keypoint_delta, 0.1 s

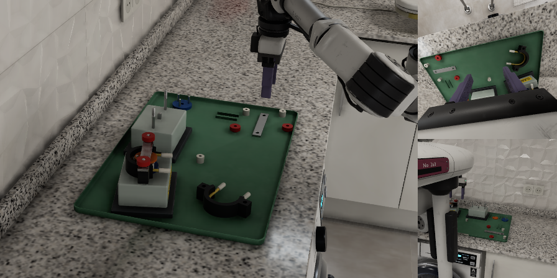R 163 624 1387, 1 100 0, -21 0 -98, 68. Base. Camera 1762, 2 48 88, 100 -5 0

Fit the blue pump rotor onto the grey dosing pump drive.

R476521546490500502507500499 B500500500
